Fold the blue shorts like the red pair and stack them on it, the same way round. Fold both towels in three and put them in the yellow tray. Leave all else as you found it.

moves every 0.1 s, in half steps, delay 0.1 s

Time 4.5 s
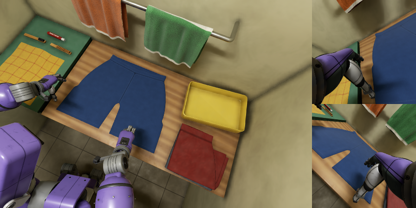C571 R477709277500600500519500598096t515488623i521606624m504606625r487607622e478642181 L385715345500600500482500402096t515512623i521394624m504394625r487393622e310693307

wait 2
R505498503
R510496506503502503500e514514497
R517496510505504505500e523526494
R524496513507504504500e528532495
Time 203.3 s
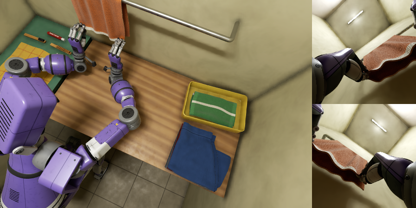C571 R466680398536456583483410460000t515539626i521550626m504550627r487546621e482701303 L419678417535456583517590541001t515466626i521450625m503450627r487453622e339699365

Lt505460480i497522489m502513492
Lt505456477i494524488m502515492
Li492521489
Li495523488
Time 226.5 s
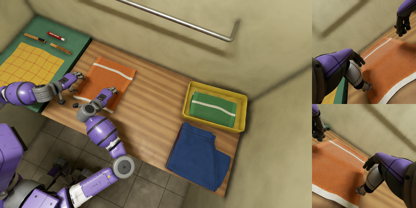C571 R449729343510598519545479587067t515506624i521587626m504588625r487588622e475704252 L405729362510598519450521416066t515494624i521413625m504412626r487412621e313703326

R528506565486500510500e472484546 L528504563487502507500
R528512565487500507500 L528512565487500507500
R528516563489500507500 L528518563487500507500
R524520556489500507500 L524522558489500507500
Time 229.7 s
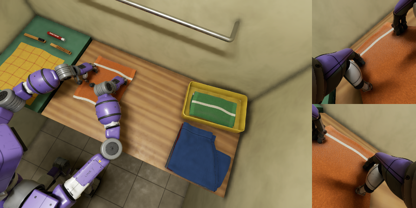C571 R457745364500600501547499588065t515507624i521587625m504587625r488587622e462706268 L413745383501600501448502415065t515493624i521413625m504413625r487413621e335706325

Ri500495500m500495500 Lt500494500r500505500
Rt500504500i500495500m500495500r500495500 Lt500495500i500506500m500505500r500505500
Rt500504500i500495500m500495500 Lt500495500r500505500
Rt499504500i500495500m500495500r500495500 Li500505500m500504500r500505500
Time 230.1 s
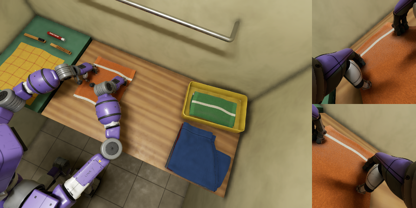C571 R457745364500600501547499588054t516513624i521582625m504582625r488581622e462706268 L413745383501600501448502415053t515486624i521419625m504418625r487420621e335706325

Rt499504500i500495500m500495500r500495500 Lt500496500i500505500m500504501r500505500
Rt500504500i500495500r500495500 Lt500496500i500505500m500504501r500505500
Rt500504500i500495500m500496501r500495500 Lt500496500i500505500m500504500r500505500
Rt500504500i500495500m500496501r500494500 Lt500496500i500505500m500505500r500505500
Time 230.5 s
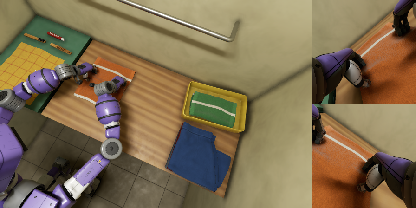C571 R457745364500600501547499588047t515516624i521579625m504578625r488576622e462706268 L413745383501600501448502415046t515482624i521422625m504422625r487425622e335705325

Rt500504500i500495500m500496500r500494500 Li500505500r500505500
Rt500504500i500495500m500495500r500494500 Lt500496500i500505500m500504500r500505500
Rt500504500i500495500m500495500r500494499 Li500505500m500504500r500505500
Rt500504500i500495500m500496500r500494499 Lt500496500i500505500m500504500r500505500
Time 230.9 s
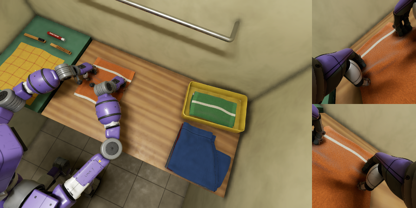C571 R457745364500600501547499588038t515521625i521574625m504573625r488569622e462706268 L413745383501600501448502415038t515479624i521425625m504426625r487431622e335705325

Rt500505500i500495500m500496500r500494500 Lt500496500i500505500m500504501r500505500
Rt500505500i500495500m500496501 Lt500496500i500505500m500504501r500505500
Rt500505500i500494500m500496501r500495500 Lt500496500i500505500m500504500r500505500
Rt500505500i500494500m500496501r500494500 Lt500496500i500506500m500505500r500505500
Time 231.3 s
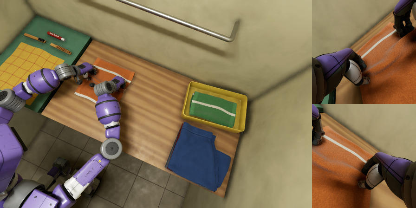C571 R457745364500600501547499588028t515526625i521569626m504569625r488563622e462706268 L413745383501600501448502415031t515475624i521429626m504430625r487437622e335705325

Rt500506500i500494500m500495500r500494500 Lt500495500i500506500m500505500r500505500
Rt500505500i500494500m500495500r500494500 Lt500495500i500507500m500505500r500506500
Rt500506500i500493500m500495500r500494499 Lt500495500i500507500m500505500r500506500
Rt500506499i500493499m500495500r500494499 L498510499t499495500i500508499m500505500r500506500
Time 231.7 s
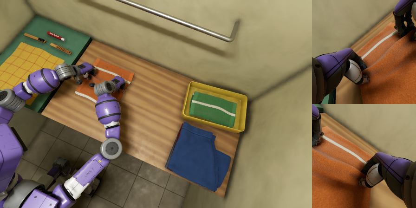C571 R457745364500600501547499589017t515531625i521563626m504563625r488556622e461706268 L413745383501600501448501415021t516471625i521435626m504435625r487444622e335705325

Rt500506499i500493499m500495500r500494500 Lt499495500i500508499m500505500r500506500
Rt500507499i500493499m500495500r500495500 Lt500494500i500508499m500505500r500506499
Rm500495500r500494500 Lt500493500m500505500r500506499
Rt500502499i500499499m500495500r500495499 L500510500t500492499i500507499m500505500
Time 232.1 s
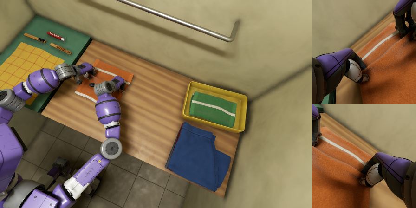C571 R457745364500600501547499589011t515533625i521559626m504558626r488551623e461706268 L413745382501600501448501415013t515468626i521441626m504440626r487450622e335705325

R500510498m500494500 Lt500497499i500502500m500506500
Rt501512497i500493498m500498499r500501499 Li500502499m500506499
Rt502528490i499485495m500495496 L498510499t500488497i499507498m500503498r501497500
Rt504540481i498478491m500491494 Lt502473490i499515494m500507496
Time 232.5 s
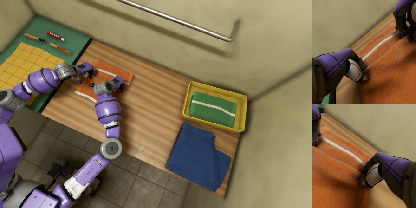C571 R457745364500600500547500589007t515535625i522557625m504557625r487551622e461706268 L413745382501600501448501415009t515466625i521442626m504442626r488451622e335705325

R502508500t505541479i498478490m501489495 Lt504460482i498522491m501510495
Rt505539479 Lt505459478i498524488m501512494
R500508500i493482491 L500508500i496522490
Rt504539479i495480490 Li494520490
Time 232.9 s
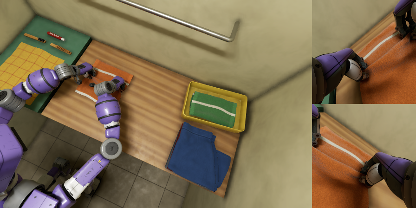C571 R457745364500600500546500589004t516537624i523555625m505556625r487552622e461706268 L413745382501600501448501415004t515462624i521444626m504443625r488449622e335705325

R502510501m500489495 L499510502i497522490
Li499523489
Ri498479490
hold
Lr500501500
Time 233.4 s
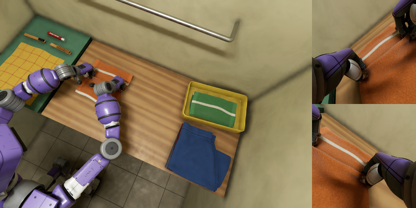C571 R457745364500600500546500589004t515537624i522555625m504556625r487552622e461706268 L413745382501600501448501415004t515462624i521444626m504443625r488449622e335705325

R502510500
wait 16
R502502500 L499502502
R500494500 L499494502
R500488502 L500486502499498502500
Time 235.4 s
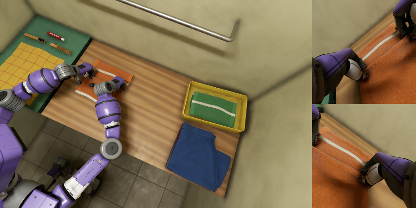C571 R457744364500600500547500588004t516537624i523555625m504556625r487552622e461705268 L413744382500600500448501415004t515462624i521444626m504443625r488449622e335705325

R500480502 L500478500
R500474500 L500474500
R500472500 L500474500
R500472500 L500472500
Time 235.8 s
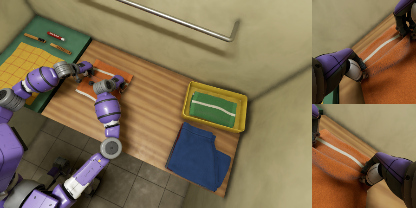C571 R457740364500600500547500588004t516537624i523555625m504556625r487552622e461703269 L413740382500600500449500414004t515462624i521444626m504443625r488449622e336702325

R500470500498502500500 L500468500
R498468500500502500500 L500468500
R498466499504500499500 L500468500501500498500
R501466498505500497500 L501466498505500497500
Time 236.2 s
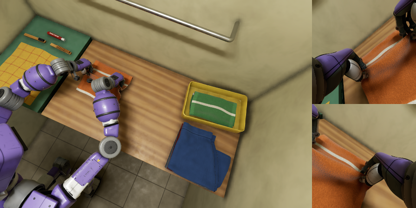C571 R456733364500600500547500588004t516537624i523555625m504556625r487552622e461700269 L413733382500600500449500414004t515462624i521444626m504443625r488449622e336699325

R501464498505500497500m501488495 L499464496505500497500
R499462496505500497500r500498500 L499464496505500497500
R499462496505500497500 L500462498505500497500
R499462496505500497500i496478490e507480494 L499462496505500497500
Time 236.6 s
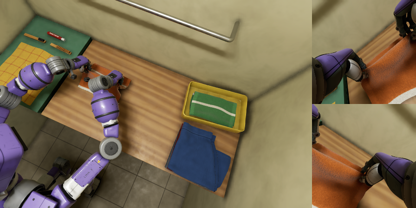C571 R457725363502600504547495588004t516537624i523555625m504556625r487551622e463697269 L413725382502600504449505414004t515462624i521444626m504443625r488449622e334696326

R501462496506500499500 L499460496505500497500
R499462496504500499500t505539479 L499462496503500497500e494478501
R499462496503500497500 L499462496503500497500
R499462494505500497500 L499462494505500497500
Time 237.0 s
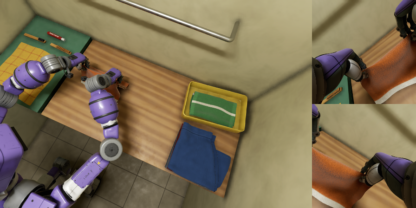C571 R457716363504600508547491588004t516537624i523555625m504556625r487551622e464693268 L413716381505600508449510415004t515462624i521444626m504443625r488449622e333692326

R499460494505500497500t505540479 L499460494505500497500
R501460494507500496500i496478489 L501460494507500496500
R501462494507500496500m501487494 L501462494507500496500
R501464494507500496500 L498464492507500496500
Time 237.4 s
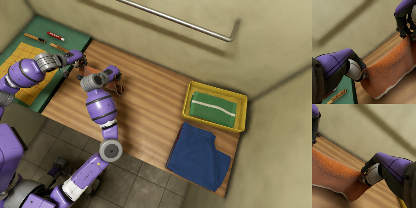C571 R457708361507599513547485587004t516537624i523556626m504557626r487551622e465690266 L413708380508599513449515415004t515462624i521444626m504443625r488449622e331690326

R498464492507500496500 L498464492507500496500
R498464492507500496500 L498464492507500496500
R498464492507500496500e506484492 L500464492507500494500
R498466492505500497500e506482490 L498466492505500495500e492484500
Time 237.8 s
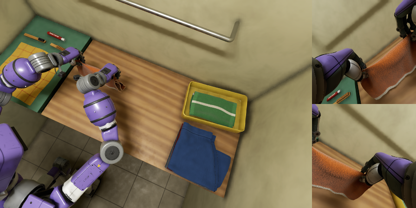C571 R456700360510598519546479586004t516538624i523556626m503557626r487551622e466688265 L413700379511598519450522416004t515462624i521444626m504443625r488449622e330687326

R500468492505500497500 L498468492505500497500
R498468490507500496500 L500468492505500497500
R498470490507500496500 L500470492505500497500
R500472492505500497500i496477489 L498472490505500497500
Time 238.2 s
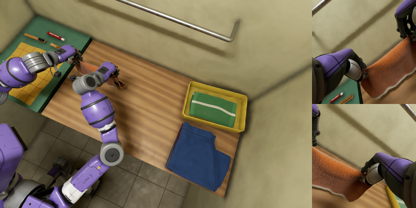C571 R456693358512596524546473585004t516538624i523556626m503557626r487551622e467685263 L413692377514596523450527417004t515462624i521444626m504443625r488449622e329684326

R500474492503500497500 L498474492505500497500
R500476492505500497500 L498476492505500497500t505462479
R501478494 L500478492505500497500
R499480494504500499500r500498499 L501480494
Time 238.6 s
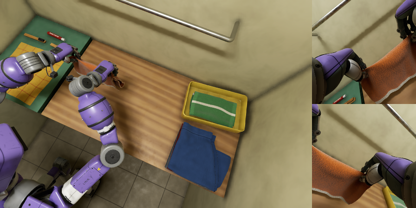C571 R456687357515595528545469584004t516538624i523556626m503557626r487551622e468683262 L413687375516595527451531418004t515461624i521444626m504442625r488449622e328683326

R497482495504500499500 L499482496504500499500
R499490496 L499490496
L500496498
hold
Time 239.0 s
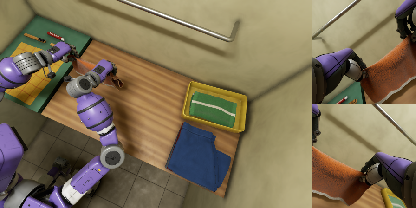C571 R456684356515594529545467583004t516538624i523556626m503557626r487550622e468683262 L413684374517594529451533419003t515461624i521444626m504442625r488449622e328682326

hold
R500500500
hold
B501500500
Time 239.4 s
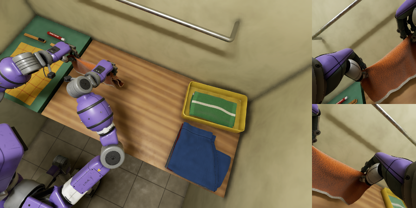C571 R456684356515594529545467583004t516538624i523556626m503557626r487550622e468683262 L413684374517594529451533419003t515461624i521444626m504442625r488449622e328682326

B502498499
B505494497
B508490495
B511486493
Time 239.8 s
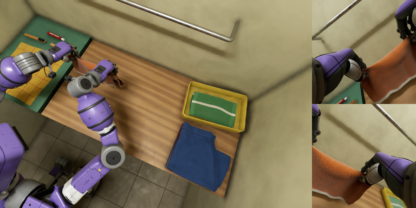C571 R459684356515594529545467583004t516538624i523556626m503557626r487550622e471683262 L416684375517594529451534420003t515461624i521444626m504442625r488449622e331682327

B514482491
B516479489
B519476488
B522473486
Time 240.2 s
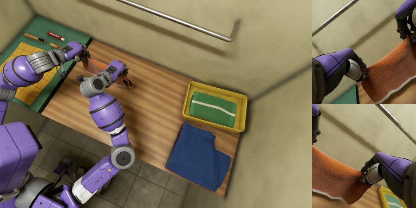C571 R473684355516594529548467582004t516538624i523556626m503557626r487550622e484683261 L431684375518594528449533421003t515461624i521444626m504442625r488449622e346682331

B523471485
B525468484
B527466483
B527465482
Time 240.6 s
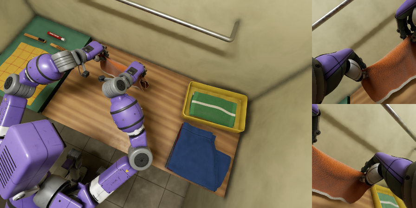C571 R497684354518594528551467579004t516538624i523556626m503557626r487550622e504683259 L455684376519594527445533423003t515461624i521444626m504442625r488449622e369682335

B529463481
B529462481
B529462480
B530462480
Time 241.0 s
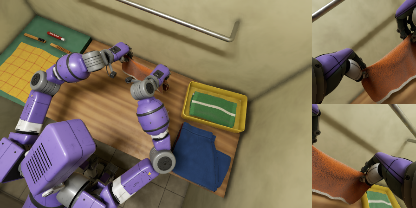C571 R526684351519594527556467576004t515538624i523556626m503557626r487550622e527683255 L486684375521594526441533427003t515461624i521444626m504442625r488449622e398682339

B530462481
B528464482
B528464482
B526466483
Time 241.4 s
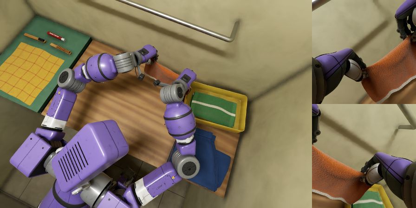C571 R554684346521594526560467573004t515538624i523556626m503557626r487550622e550683250 L516684372522594525436533430003t516461624i521444626m504443625r488449622e425682342

B526467483
B524470484
B522473486
B519476488
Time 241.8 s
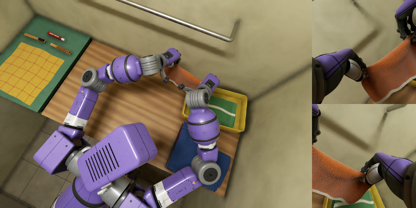C571 R579684340522594525564467569004t515538624i523556626m503557626r487551622e568683245 L541684369523594524433533434003t516461624i521444626m504443625r488449622e449682343

B516479489
B514482491
B512485493
B508490495
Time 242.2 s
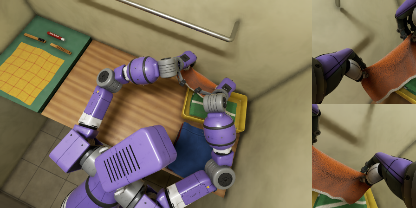C571 R593684336523594524566467567004t515538624i523556626m503557626r487551622e580683242 L557684366524594523431533436003t516461624i521444626m504443625r488449622e463682343

R498498500500500498500 B505494496
hold
hold
hold
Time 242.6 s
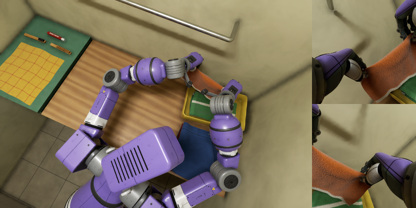C571 R597684334523594524566467567004t515538624i523556626m503557626r487551622e582682241 L561684365524594523430533437003t516461624i521444626m504443625r488449622e465682343

hold
hold
R516500500500496500500 L513500493500496500500
R532500503502494500500 L523500486502494500500
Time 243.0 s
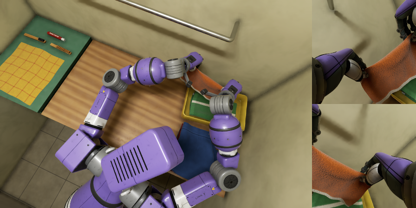C571 R597684335524594524566467567004t515538624i523556626m503557626r487551622e582683241 L561684365524594523431533436003t516461624i521444626m504443625r488449622e466682342

R544500502502492500500 L530500480502492500500
R546500503502488500500 L532500480502490500500
R548500505501488498500 L536500479501488498500
R550502504501488498500 L536500479501486498500
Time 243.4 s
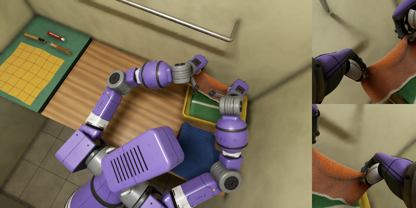C571 R607684336522594526561466572004t515538624i523556626m503557626r487551622e583684239 L568684361523594526435535432003t516461624i521444626m504443625r488449622e474680338

R550502504502486500500 L536502477502486500500
R551502506504486499500 L538502478502486500500
R547502507503484497500 L535502481501486498500
R545502506501484498500 L533502482503486497500
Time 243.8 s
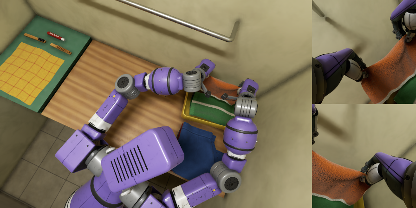C571 R618684337520593530552464577003t515538624i523556626m503557626r487550622e582685240 L576684356521593529443536426003t515461624i521444626m504442625r488449622e484678331

R541504507501484498500 L529504485503484497500
R535504508504484499500 L526506488501484498500
R527504508504484499500i496476488 L520506491502486500500
R523504509501486498500 L515506492502486500500
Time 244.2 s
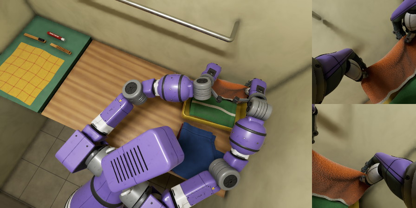C571 R626685339516593534542463583003t516539624i523557626m503557626r487550622e581684243 L582685353519593533453538420003t515461624i521444626m504442625r488449622e492677324

R517506510501486498500 L509506494501486498500
R511510510503490497500r501499500e494500510 L503508497503488497500e505480486
R506516509503494497500e500508500 L502516501e496480499
R506526507504498499500 L503524505504498499500e493492504
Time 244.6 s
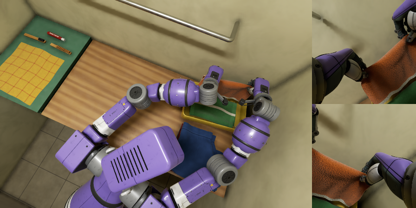C571 R629687341515592537533460585003t515539624i521557626m503557626r487550622e579684246 L584687353517592536461540417003t515461624i521444626m504442625r488449622e493674321

R506534507 L504534507e492502508
R503536505502500500500 L504536507501500498500e496506509
R501534504502500500500 L502534508
R501530504502500500500 L501528506
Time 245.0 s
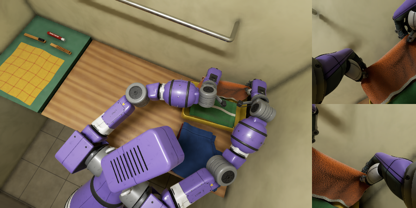C571 R630695343515591538533459585003t515539624i521557626m503557626r488550622e581689245 L585694354518591538462542418003t515461624i521444626m504442625r488449622e492676323

R500512502 L502514501
L500506500
hold
hold
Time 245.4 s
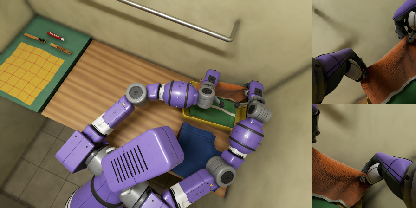C571 R630697343515591539533458585003t515539624i521557626m503557626r488550622e581690244 L585697355518591538462542418003t515461624i521444626m504442625r488449622e492677324

hold
hold
hold
R500500500 L500500500502500500500
hold
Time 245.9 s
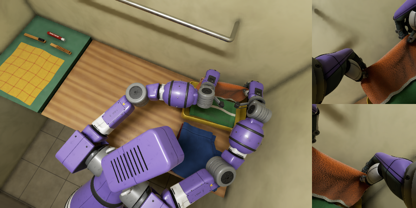C571 R630697343515591539533458585003t515539624i521557626m503557626r488550622e581690244 L585697355518591538462542418003t515461624i521444626m504442625r488449622e492677324

hold
hold
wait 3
R505504505 L505504505
R512510507 L512508507
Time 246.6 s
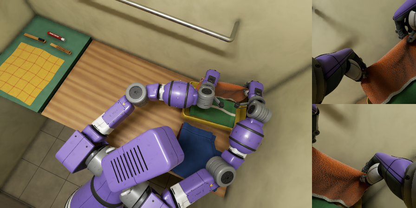C571 R631698343515591539533458585003t515539624i521557626m503557626r488550622e580690245 L585697355518590539462543418003t515461624i521444626m504442625r488449622e493677323

R512514507 L512514507
R510516506 L509516504
R506518501 L506516501498502500500
R503522495496500501500 L503520495497502503500
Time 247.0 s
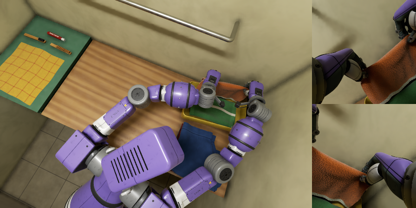C571 R633701344515591539533458585003t515539624i521557626m503557626r488550622e579691247 L588701356518591538461542418003t515461624i521444626m504442625r488449622e494679322

R499524488494500501500 L499524488497500503500
R496524484494500501500 L496526483495500503500
R496524483494500501500 L496524483493500504500
R495526481493500504500 L496524483493500504500
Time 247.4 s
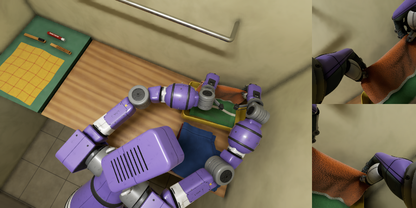C571 R632707341514593535533462586003t515539624i521557626m503557626r488550622e581694244 L587706353516593534460537416003t515461624i521444626m504442625r488449622e494682322

R495524481491500504500 L495526481493500504500
R495526481491500504500 L495526481491498504500
R495526479491500504500 L493524479491498504500
R494524477491500504500 L492524477491500504500
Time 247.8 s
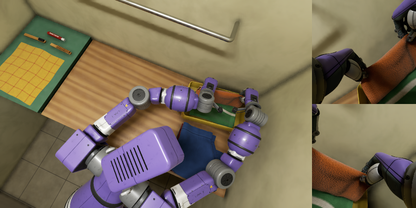C571 R631713336511595529535469589003t515539624i521557626m503557626r488549622e583697240 L586712348513595528460531414003t515461624i521444626m504442625r488449622e495684323

R492522477491498504500 L494524477491500504500
R492526475491500504500 L494526477491500504500e500504500
R494526475491500504500 L494524475491500504500
R494524475491500504500 L492524477491500504500
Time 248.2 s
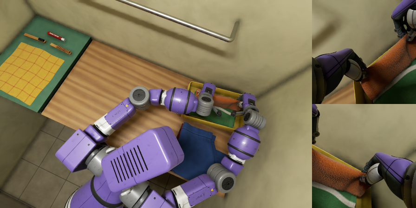C571 R630718331509597522535476591003t515538624i521557626m503557626r488549622e584699236 L584718343510597522459524412003t515462624i521444626m504442625r488449622e495686323

R492526477489500505500 L492526477489500505500
R494526477489500505500 L492524477489500505500
R492524477490500502500 L494524477491500504500
R493522479490500502500e504500483 L495524479493500504500
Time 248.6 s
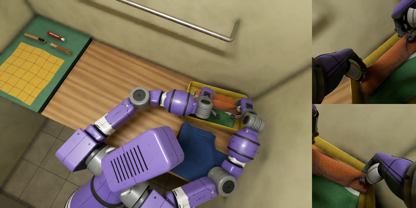C571 R628724325506599514536485592003t515538624i521556626m503556626r488549622e585701233 L583724337507599514458515410003t515462624i521444626m504443625r488449622e495688323

R495524479491500504500 L495524479491500506500e500500498
R495522481493498504500 L495522479491500504500e501488498
R495522481493500504500 L495520481493500504500
R495520481493500504500 L495520481493500504500
